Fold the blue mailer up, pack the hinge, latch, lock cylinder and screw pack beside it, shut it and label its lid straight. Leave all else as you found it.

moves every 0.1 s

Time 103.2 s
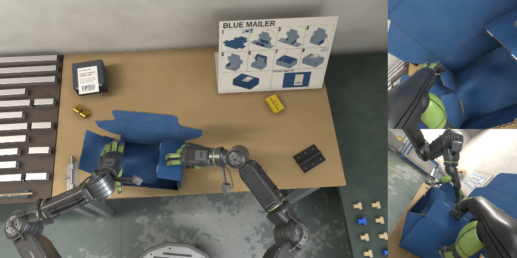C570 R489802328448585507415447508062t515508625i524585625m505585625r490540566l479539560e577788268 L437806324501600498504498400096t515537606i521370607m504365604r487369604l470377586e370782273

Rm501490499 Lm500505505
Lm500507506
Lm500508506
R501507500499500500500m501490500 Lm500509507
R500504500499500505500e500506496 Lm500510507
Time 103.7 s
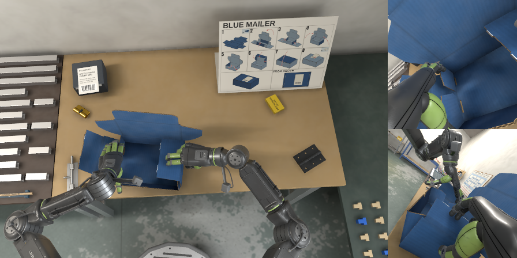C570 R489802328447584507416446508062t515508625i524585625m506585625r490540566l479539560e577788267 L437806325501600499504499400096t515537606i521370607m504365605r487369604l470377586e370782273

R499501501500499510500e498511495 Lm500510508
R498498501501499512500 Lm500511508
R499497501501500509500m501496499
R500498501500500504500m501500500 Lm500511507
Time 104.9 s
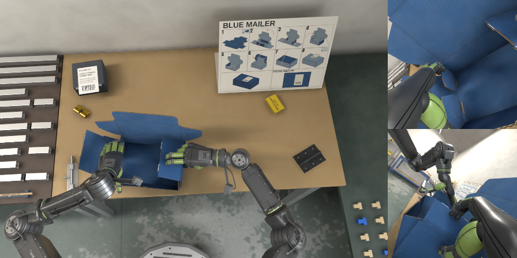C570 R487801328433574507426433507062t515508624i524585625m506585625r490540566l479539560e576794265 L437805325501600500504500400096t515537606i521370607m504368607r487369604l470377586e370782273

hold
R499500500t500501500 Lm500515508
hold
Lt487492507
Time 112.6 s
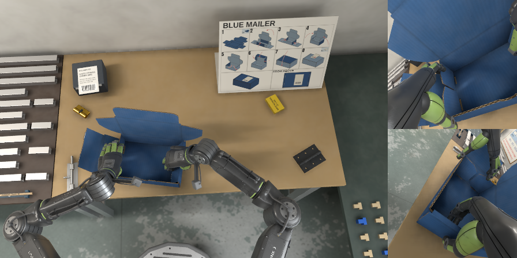C570 R488813328508600502401508512027t515526623i524568624m506568624r489542554l478540555e567770281 L437806324501600499503499400096t496492624i521370607m504365606r487369604l469375583e370782273

R504518497497500498500t500504500i499497500m500497500l501500499 Lt501500500m499505504
R505517497t500506499i499496500m500497500r501500505 Lt500498500m499504504
Rt500508498i500496499m500496499l500500498 Lt498494500m499503503
R505516497497501501500t501509498i500495499m500496499r500500504l500501498
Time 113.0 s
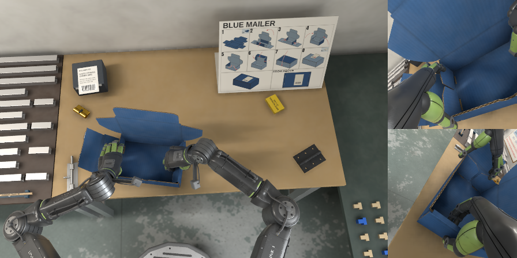C570 R488814328510600502401509512023t515527623i523565624m506565624r490542554l478540553e566769282 L437806324501600499503499400096t495491624i521370607m503364605r487369604l469375583e370782273

Rt501510498i500495499m500496499r500500503
R505516497497501502500t500508499i500497500m500498500r500500502
R506518497498501505500t500503499i500501500m500501500r500500501
R507520497498501508500t500499500i500503500m500503500l500499501
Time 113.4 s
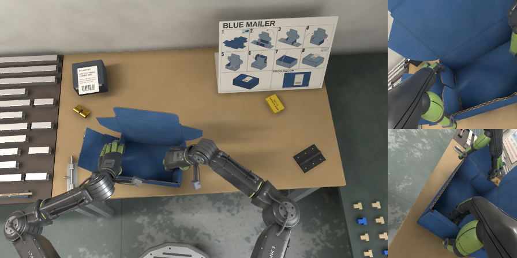C570 R487814328506600502401506511024t515524624i523563624m506563624r489543552l478541552e566770281 L437806324501600499503499400096t495489624i521370607m505362604r487369604l469375583e370782273

R508520497498501507500t500500499i500504500m500504500
Rr500500502 Lt497494500m497507505
R509519498 Lt496491499
R509517498497502503500r501500503
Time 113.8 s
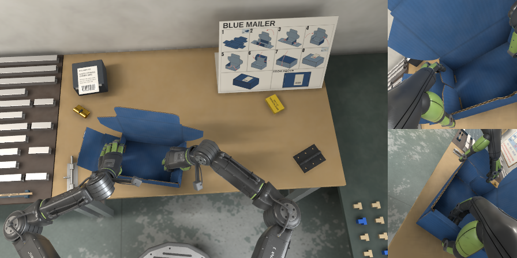C570 R487814328504600503401503511030t515522623i523567624m506567624r489542551l477540553e567772280 L437806324501600499503499400096t492484624i521370607m505361604r487369604l469375583e370782273

R507506498497502506500r501500504
R505495499498502510500t500505500
R503491500499502514500e514508490
R502490502500501516500t501505500r500499502
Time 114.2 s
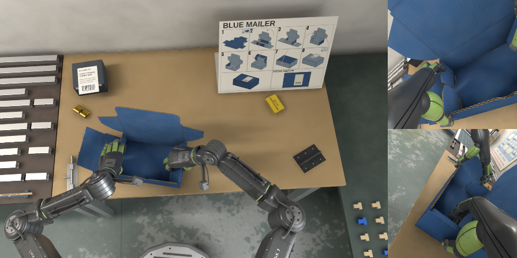C570 R488812327491600502401491512029t515523624i524568625m506567624r490543555l477540553e571773278 L437806325500600499503499400096t491482623i521370607m503362604r487369604l469375583e370782273

R501490503501501515500t501505499
R500490503502501513500t501506499
R499494501501500508500i500498500
Rt500508498m500499500r499500500
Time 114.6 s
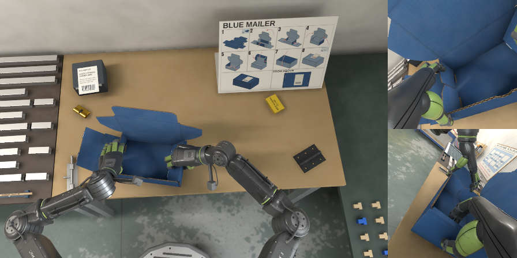C570 R487809328477597503404476512031t516521624i524567625m506567624r490542556l477540553e574777275 L437806325500600499503499400096t490481623i521370607m502361604r487369604l469375583e370782273

R499499500t500509498
Rt499510498
Rt499504500i500501501m500498502r500498511l502499506
R500500500t499502500m500498501
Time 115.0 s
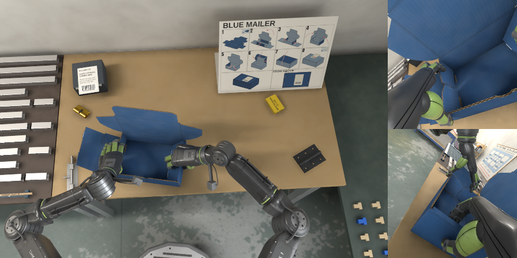C570 R487809328476597503404476512031t515522624i524568626m506567625r490541561l478539557e574777275 L437806325500600499503499400096t490481623i521370607m503361604r487369604l469375583e370782273

R501500500500500501500t499500500i500501500m500499500 Lt499496500
R502500500500500502500t501515497i499493498m500495497r500500501 Lt497492499
R503500500500500504500t502529492i498486496m499488495r500500497l500500498 Lt496490498
R503500499500500505500t504538485i498482494m499484493 Lt497490497
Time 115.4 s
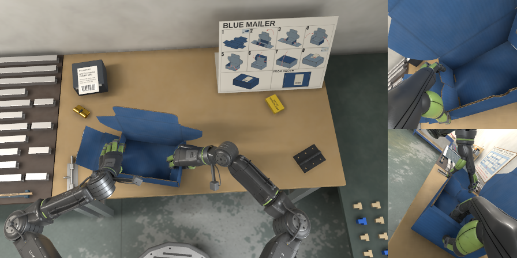C570 R488809328472596504405472512014t516531623i523560624m506559622r490541563l479539558e575779273 L437806325500600498503498400095t486476621i521370607m502360603r487369604l469375583e370782273

R503500499501500505500t503532486r500500497l501500497 Lt500493499
R502500499500500504500t502530487i499488496m500489496r500501497 Lt502496500
R502500499500500503500i498487496l501501498
R503502498t502529487i498486495m499487495r500501497l500500498
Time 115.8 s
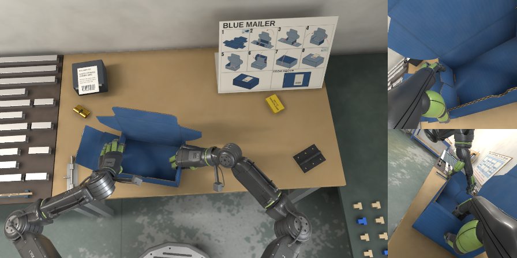C570 R489809328468594505406467511008t516535622i523558624m507558623r490542560l479540555e577781271 L437806325500600498503498400095t486475621i521370607m502360603r487369604l469375583e370782273

R502504496499500499500t502530487i497484494m498485494l500500498
R500503496498500491500t502530486i497482493m498484493r500501497l500500498
R498501498498500483500
R497501499497500479500r500501498l500501498
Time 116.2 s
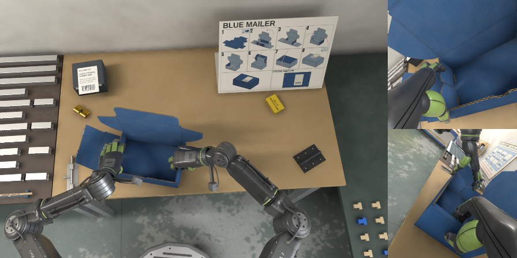C570 R489810327483598503402483512007t515535623i521557624m504556623r490543557l479540553e575777274 L437806325500600498503498400095t487475621i521370607m503360603r487369604l469375583e370782273

R497502500497501479500
R497502500497501478500e478475519
R498503500497500479500t504533484i500486494m501488495r500500499l500501499
R500502500499500487500
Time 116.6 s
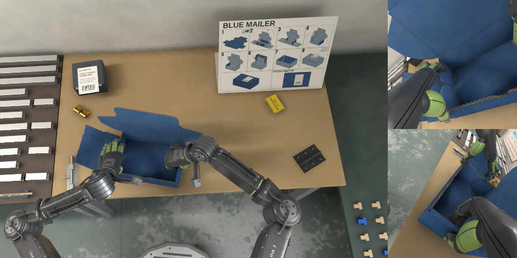C570 R488810327511599499401511512006t515533624i522554623m504553622r490543556l478541551e566767282 L437806325500600498503498400095t487475621i521370607m503360603r487369604l469375583e370782273

R502502499i499489495m501490496
R502501499500500498500t503535482i498488496m501490496
hold
hold
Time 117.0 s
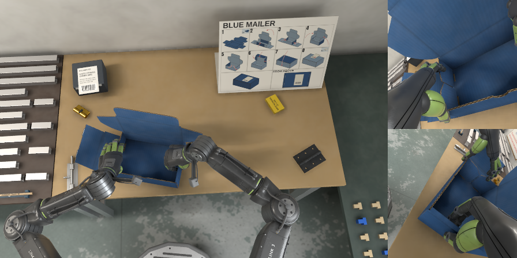C570 R488810328513599499402513513003t516534624i524553623m507553622r490543556l478541551e565766283 L437806325500600498503498400094t487475621i521370607m503360603r487369604l469375583e370782273

R501506498
R501512498
R502517498
R502521498t504536483i496488495m498489495
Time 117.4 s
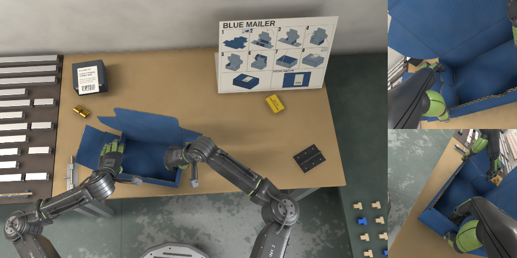C570 R488811328512599500402512513003t516534624i524552623m506552622r490543556l478541551e565767283 L437806324500600498503498400093t487474621i521370607m503359603r487369604l469375583e370782273

hold
R503520499 L501505500t500496500
Lt498493498
Lt497491497
R503518500t504527489i500490496m503492496
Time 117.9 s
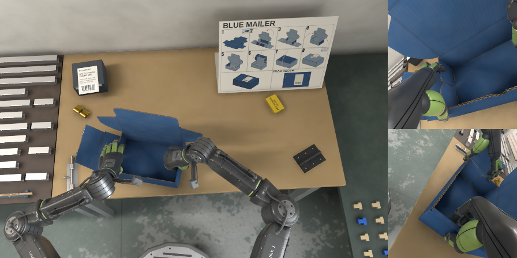C570 R488811327513599500402513512003t514534624i521552623m502551622r490543556l478541551e565767283 L437806324500600498503498400091t485471619i521370607m502359603r487369604l469375583e370782273

R503512500499500502500t501510497i500497499m502497499 Lt499493498
R504506500499500505500t500499500i500501500m499501500e509505495
R505502500500500509500t500497500i500503500m498503500e513508492
R507499500501500511500t500495500i500504500m498505501e517509489
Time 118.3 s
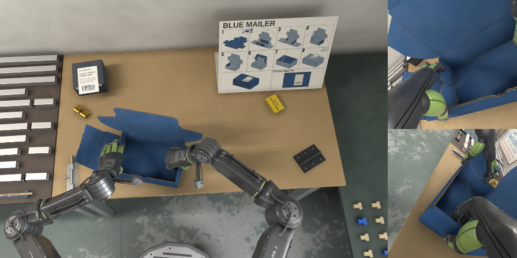C570 R488811327503600500401503512009t514531624i521556624m501554622r490543556l478541551e568769281 L437807324501600498503498400091t485471619i521370607m503360603r487369604l469375583e370782273

R507498499501500509500t500489500i500514501m499515502r500498504l501499504e514509490
R506500499500500505500t500492500i501517501m501518502r500499504l500499503e508506494
R504506499t501496500i502512501m504513502r500498508l501498506
R503513500i502503500m505504501r500499506l500500503
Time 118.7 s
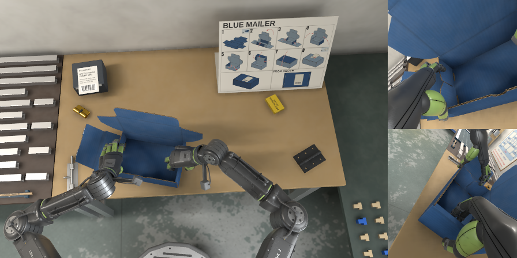C570 R489810327495600502401495512034t515523624i523572625m503572625r490541559l478539556e572771278 L437807324500600498503498400090t485470619i521370607m503359603r487369604l469375583e370782273

R502518500i501499501m503499501r500500507l500500503
R503522500m502498500r500500508l500500502
R503523499m501499500r500500509
Rr499500511
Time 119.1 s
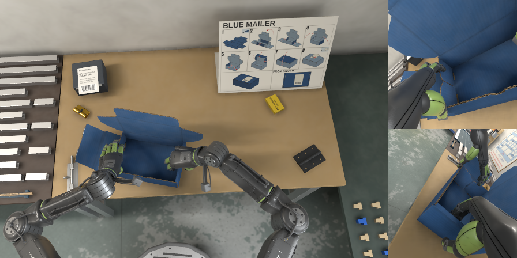C570 R489811327494600505401494512033t515523624i523571626m506570625r490541559l478540558e572772277 L437806324500600498503498400088t484468619i521370607m502359603r487369604l469375583e370782273

R503522499l501500501
Rr499500512
Rr500501513
Rr500501514l501500501
Rt500504500i500493499m500495500r500501511
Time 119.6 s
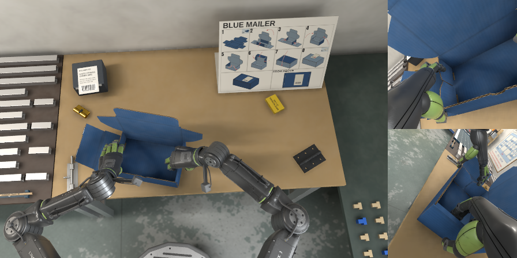C570 R490810327494600506401493512032t515523624i523570626m506570625r490539561l479539559e573772277 L437807324500600498503498400088t483468618i521370607m502359603r487369604l469375583e370782273

R501520499494502498500r500501506
R500517499494503499500i500494500m500495500r500501505
R499513498495504500500t500503500i500496500m500495500
R499510498495504501500t500503500i500496500m500495500
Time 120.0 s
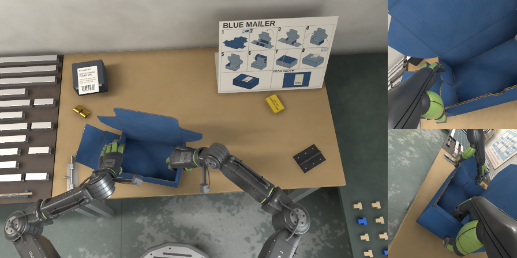C570 R489810327493600505402492518020t515527624i523562625m506563625r490540561l479539560e573772277 L437807324500600498503498400088t483468618i521370607m502360603r487369604l469375583e370782273

Rt500503500i500495500m500495500
Rt500503500i500495500m500495500
Rt500504500i500495500m500495500
Ri500495500m500495500
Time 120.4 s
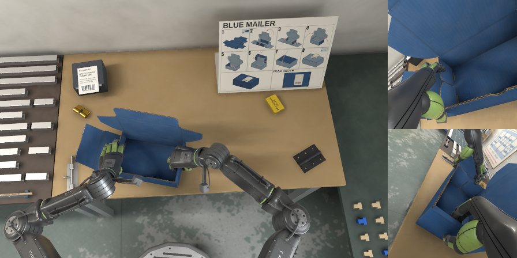C570 R489810327492600504402491519011t515531624i523557626m506557626r490540562l479539560e574772277 L437806324500600498503498400088t483469618i521370607m502360603r487369604l469375583e370782273

Rt500504501i500500499m500499500
Rt500504500i500501499
Rt500505500
Rt500504499i500498500m500497499r500500504 L500498500
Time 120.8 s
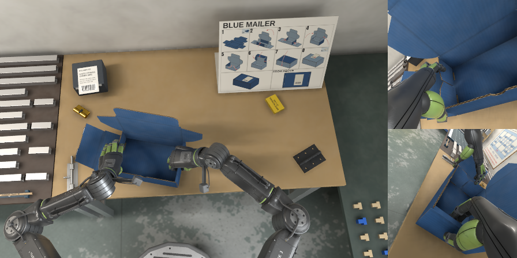C570 R489810327492600504402491519008t515534625i524558625m506557626r490540562l479539560e574772277 L437806324500600498503498400088t484468618i521370607m502360603r487369604l469375583e370782273

Rt501511496i499494498m500493497r500501502l500500498 L500485501
Rt502519493i498490497m499490495r500501499 L501471501
Rt502521492i498490497m499490495r500501498l501500497 L501462501e507481514
Rr500501498 L501468499e502479510
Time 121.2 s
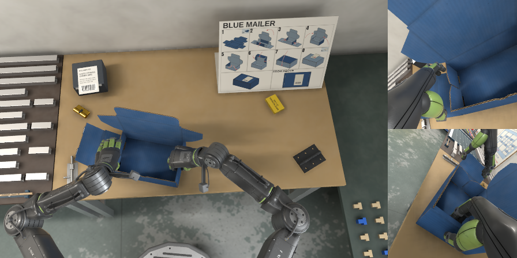C570 R488810327493600503402492518004t516535624i523554625m506554624r490542559l479539557e573772277 L437794325501600495503495400079t484464618i521370607m502369609r487369604l469375583e372777277

Rt502521492r500501498l501501498 L501483499
Rr500501498l500500498
Rr500500498l500500498
hold
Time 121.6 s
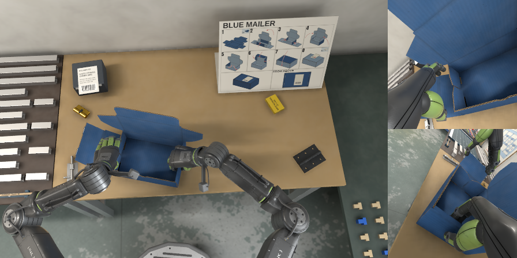C570 R488810327493600502402492518004t515535624i523554625m506554624r490543557l479540555e573772277 L437792324500600494503494400079t484464618i521370607m502369609r487369604l469375583e372774278

Rl500501498
hold
hold
Rr500500499l500501498
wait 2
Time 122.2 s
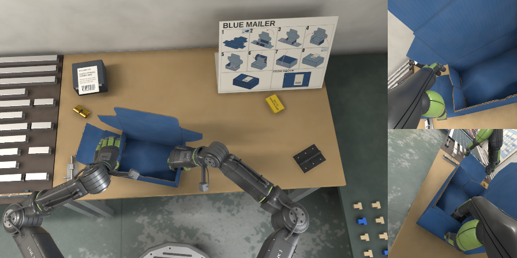C570 R488810327493600502402492518004t515536624i523554625m506554624r490544556l478541552e573772277 L437792324500600494503494400079t484464618i521370607m502369609r487369604l469375583e372774278

Lt500501500i500501501
Lt503509503i501505506m501503503r500507504l500501501
Lt513525506i502513512m502509507r499539511l500514513
Lt521537506i502519515m504519513r501578491l506555520
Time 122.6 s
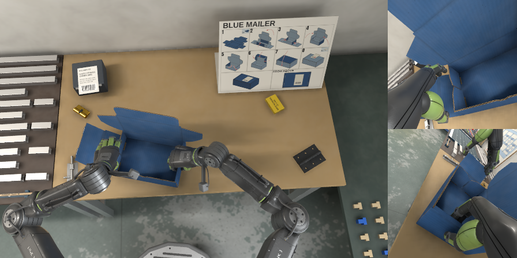C570 R488810327493600502402492518004t515536624i523554625m506554624r490544556l478542551e573772277 L437792324500600494503494400085t489475622i522376613m503372613r487383611l470380589e372774278

Lt525531503i502515510m504520512r503576462l509579493
Lt513522499r503544454l507564461
L501499500t509513498i500506503m501507504r501512475l504527460
Lr501502493l500504478
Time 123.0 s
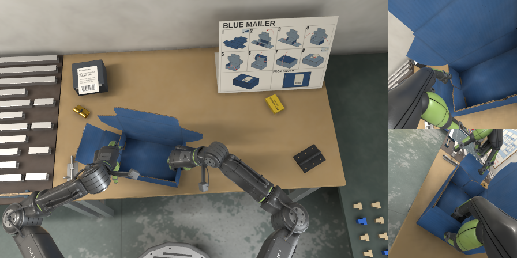C570 R488810327493600502402492518004t515536624i523554625m506554624r490544556l478542551e573772277 L437792324500600494503494400096t512509624i524391623m507392625r490459570l478461568e372774278

Lr500500498l500500493
L491500502501505499500t501488501i500511502m500512500r500500496l501500496
L469500509504516496500t501488501i500515501m500513499
L450500514507524494500t501487500i500513500m500511499
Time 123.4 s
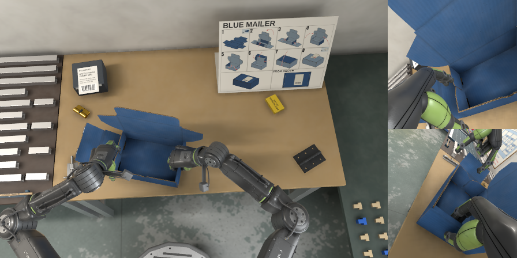C570 R489810327492600502402492518004t515536624i523555625m506554624r490544556l478542551e573772277 L431792326502600496492497400083t515502625i524404626m507403625r490460567l479461560e365774272

Rt501520492i498491496m499492497l500500499 L444500515508527493500t500490500i500510500m500512500
L445499515508527493500t500491500i500503500m500506500r500500499
L447498516508526493500t500496500i500503500m500503500
L451499516508525493500t500492500i500504500m500503500
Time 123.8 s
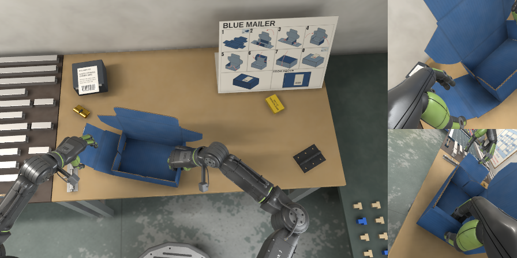C570 R488810327493600502402492518004t515536624i523554625m505554625r490544556l478542551e573772277 L408792334514599504454510412064t515491624i524413625m506412625r490460566l479461559e350768250

L457500515508526494500t501482498i500509500m500509499r500500497l500499498
L465500514508527494500t500502500i500501500m500502500r501500500l500499500
L474500512508527494500r500500501l500500501
L481500510508527494500i500496500
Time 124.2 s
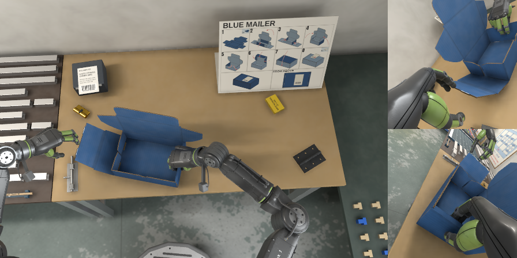C570 R488810327493600502402492518004t515535624i523554625m505554625r490544556l478541551e573772277 L393793339525597507429524434052t515485624i524417625m506417625r490460565l479461559e352772252

L486501509508527494500
L489501509507526494500
L491502509507524495500
L492504508506522496500
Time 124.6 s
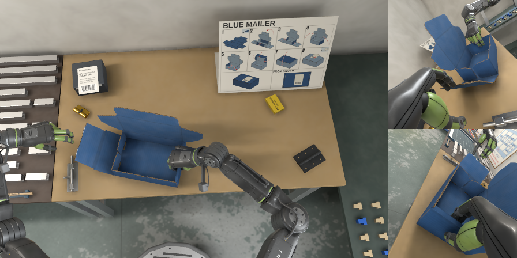C570 R488810327493600502402492518004t515535624i523554625m505554625r490544556l478541551e573772277 L387793344539592506412539474062t515492624i524415626m507415625r490460566l479461560e363774269

L494508505504517497500
L498513503503512498500
L501518501502507499500
L503520500501503500500
